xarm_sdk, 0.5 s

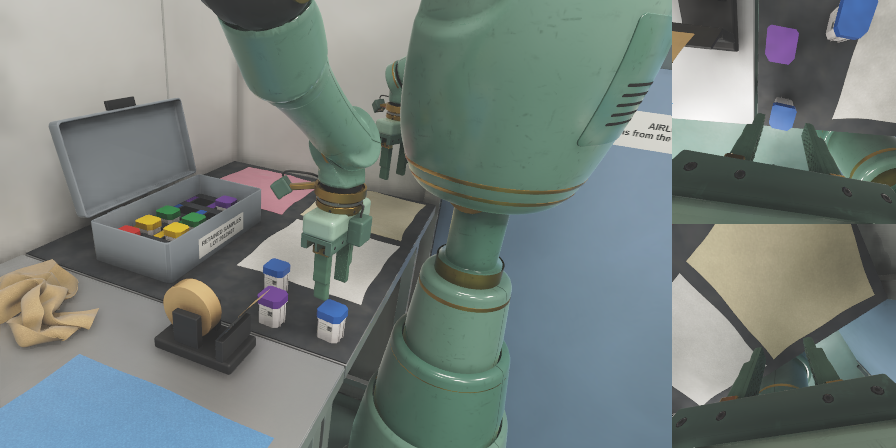R 263 -68 130, 0 0 -100, 0 -100 0, 49. L 46 325 94, 0 0 -100, 28 -96 0, 48. Base. Camera -351 743 455, 63 -66 -42, -69 -72 9
right.set_servo_cartesian([263.0, -68.5, 130.3, -179.8, 0.2, 0.0])
right.set_gripper_position(378)
left.set_servo_cartesian([46.0, 325.4, 94.3, 179.8, 0.0, 16.5])
left.set_gripper_position(371)
base.move(0.0, 0.0, 0.0)

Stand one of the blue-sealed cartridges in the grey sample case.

right.set_servo_cartesian([263.4, -68.4, 130.2, -179.8, 0.1, 0.0])
left.set_servo_cartesian([40.0, 323.3, 76.4, 179.8, 0.2, 16.6])
